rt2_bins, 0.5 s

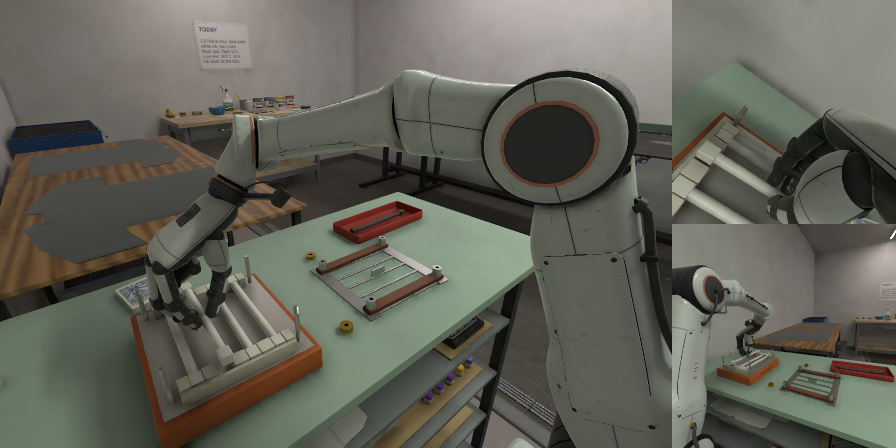R 560 271 101, 0 1 -100, 3 100 1, 7, tips 21 50 177, 34 79 178, 10 79 178, -14 61 79, -31 59 72. Base. Camera 57 355 468, 73 -53 -42, -60 -80 -2

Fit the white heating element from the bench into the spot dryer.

0 128 129 128 124 126 125 255 129 128 129 128 128 128 128 128 128 128 128 128 128 128 128 128 128 128
